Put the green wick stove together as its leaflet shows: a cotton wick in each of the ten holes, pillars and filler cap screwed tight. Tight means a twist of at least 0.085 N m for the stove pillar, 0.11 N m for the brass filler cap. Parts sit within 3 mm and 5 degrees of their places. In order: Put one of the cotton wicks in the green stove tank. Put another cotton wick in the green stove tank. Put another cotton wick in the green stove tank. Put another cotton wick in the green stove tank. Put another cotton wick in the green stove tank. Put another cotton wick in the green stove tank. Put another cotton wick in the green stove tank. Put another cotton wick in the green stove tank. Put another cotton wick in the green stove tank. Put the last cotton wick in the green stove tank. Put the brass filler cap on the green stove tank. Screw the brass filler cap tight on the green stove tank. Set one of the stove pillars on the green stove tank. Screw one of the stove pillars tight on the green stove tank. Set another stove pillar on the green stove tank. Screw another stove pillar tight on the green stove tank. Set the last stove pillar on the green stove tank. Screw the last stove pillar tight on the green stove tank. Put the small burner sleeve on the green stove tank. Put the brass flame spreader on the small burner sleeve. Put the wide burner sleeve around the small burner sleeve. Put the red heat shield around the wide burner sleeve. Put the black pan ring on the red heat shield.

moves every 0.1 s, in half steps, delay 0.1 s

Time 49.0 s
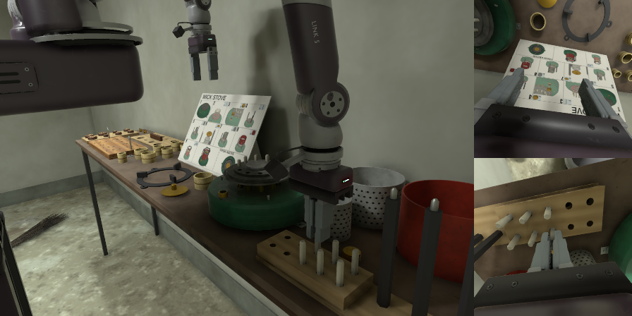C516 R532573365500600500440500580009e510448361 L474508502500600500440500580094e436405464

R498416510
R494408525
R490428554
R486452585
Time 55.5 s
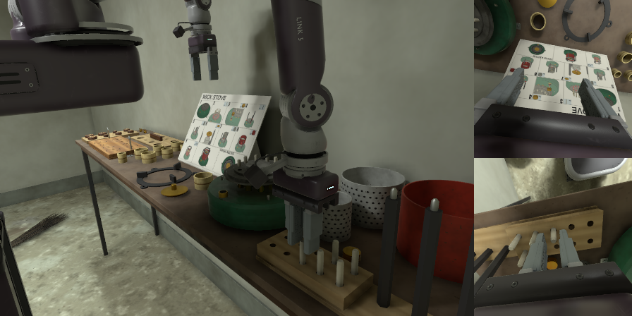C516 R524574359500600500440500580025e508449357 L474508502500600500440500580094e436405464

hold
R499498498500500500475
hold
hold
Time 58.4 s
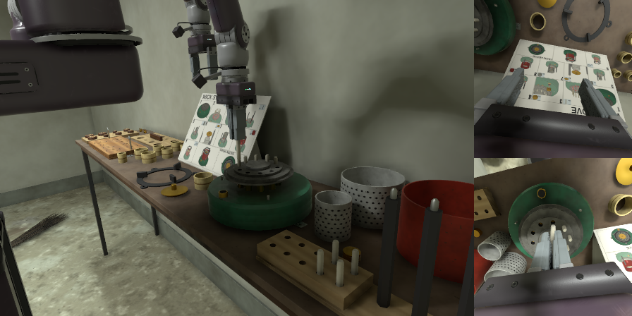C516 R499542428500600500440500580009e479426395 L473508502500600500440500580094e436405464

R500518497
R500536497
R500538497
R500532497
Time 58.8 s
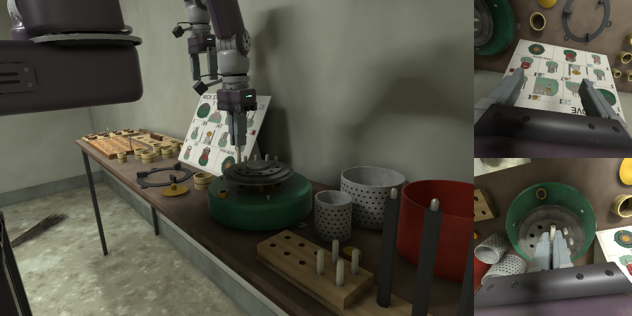C516 R499547428500600499440500580009e481430397 L473508502500600500440500580094e436405464

R499534498
R497540497
R499544498
R500544497
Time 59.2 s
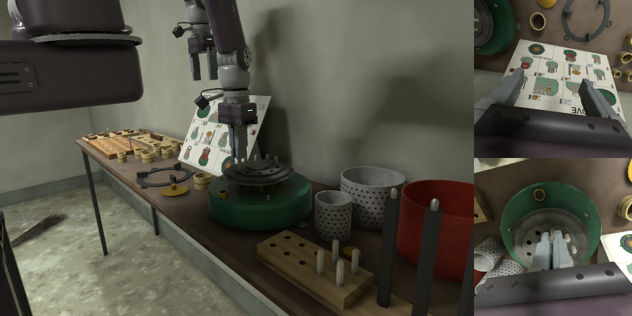C516 R499555428500600499440500580009e482435399 L473508502500600500440500580094e436405464

R500526497
hold
R499498498
hold
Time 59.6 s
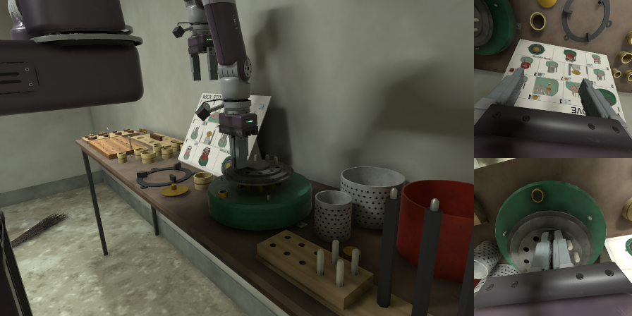C516 R499560428500600500440500580009e483440401 L473508502500600500440500580094e436405464

R499498498500500500510
R502498499500500500507
hold
hold
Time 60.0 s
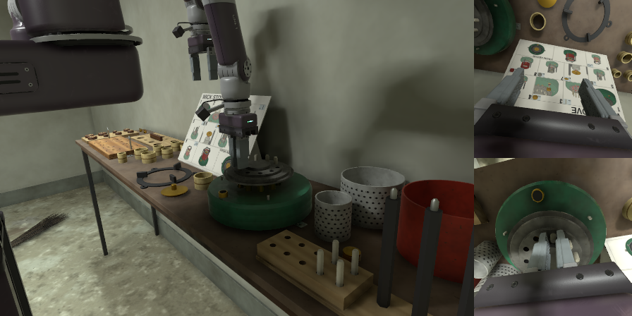C516 R499560428500600500440500580016e483440401 L473508502500600500440500580094e436405464

R497494497
R501474492
R507456484
R524470453
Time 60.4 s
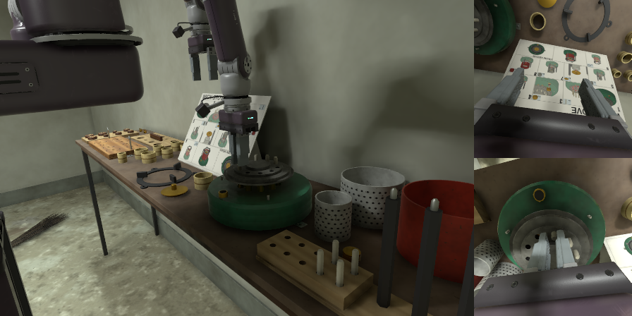C516 R499556427500600500440500580016e483438400 L473508502500600499440500580094e436405464

R540498422500500500503
R550514406
R552518405500500500504
R551518403e542512446 Le503502500
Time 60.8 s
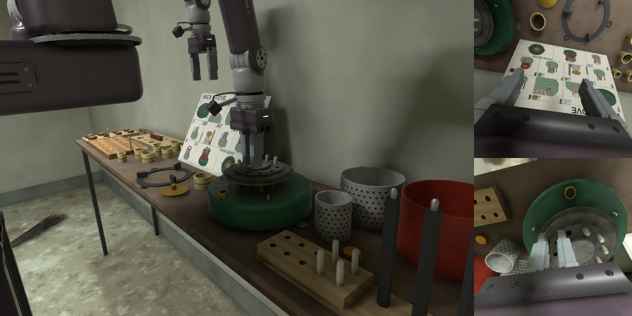C516 R509556410499600501440499580020e490435390 L473508502500600500440500580094e436405464

R549518404
R549518404
R549518404
R551518403
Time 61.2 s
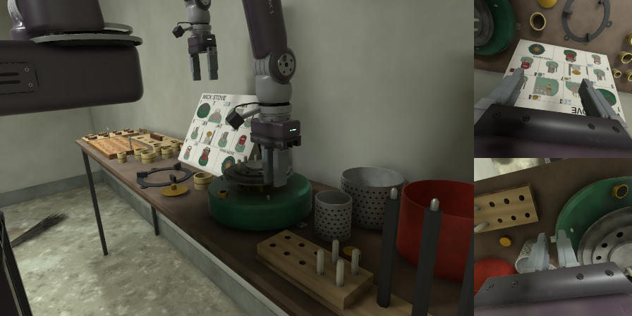C516 R520560390499600501440499580020e499437377 L473508502500600500440500580094e436405464

R552518405499500498503
R552518405
R549518407
R544516411
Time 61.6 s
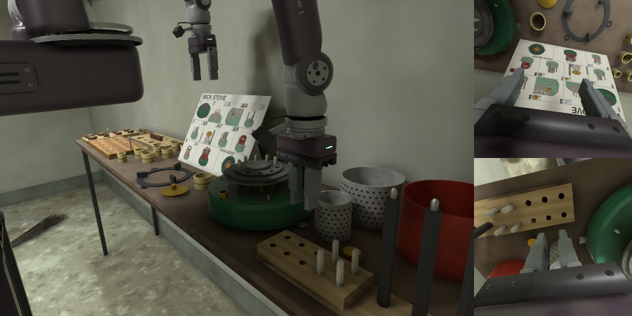C516 R529563373499600501440499580023e505440367 L474508502500600500440500580094e436405464

R540514422
R529510443
R515506465
R507502484
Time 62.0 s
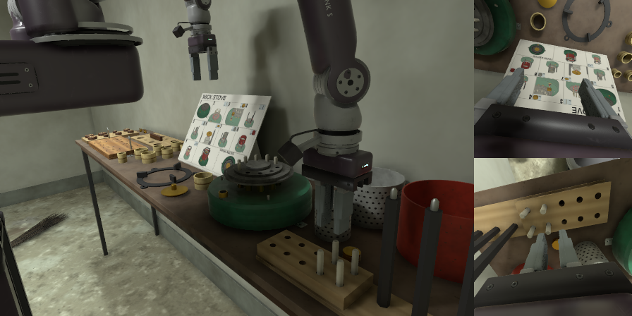C516 R537566358499600501440499580023e511444356 L474508501500600500440500580094e436405464

hold
hold
hold
R497514500
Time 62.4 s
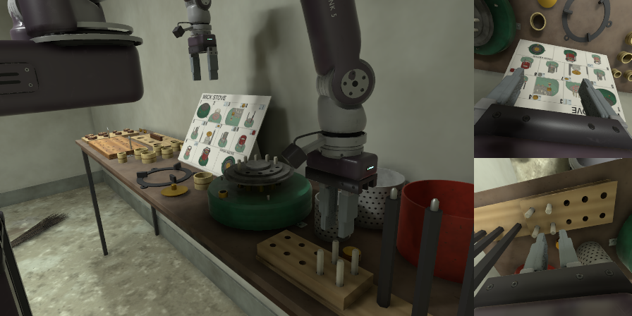C516 R537567358500600500440500580023e511445355 L474508502500600500440500580094e436405464

R497530500
R497534500
R497528500
R499516498
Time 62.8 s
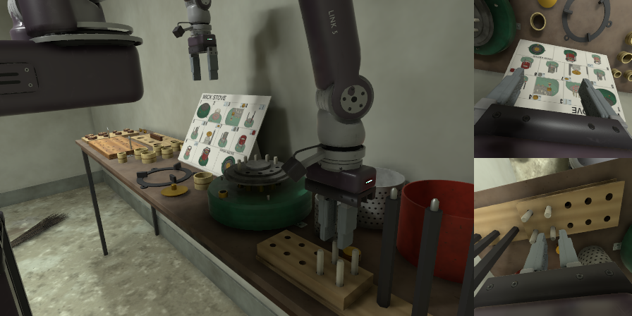C516 R537573358500600500440500580023e513450356 L474508502500600500440500580094e436405464

hold
hold
hold
R498498501500500500477
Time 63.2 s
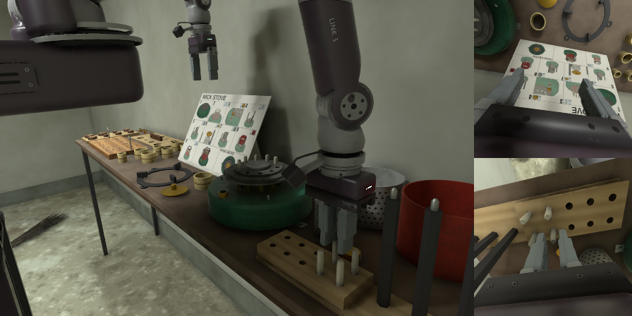C516 R537574358500600500440500580023e513451356 L473508501500600500440500580094e436405464

hold
hold
hold
R497494500
R497470500
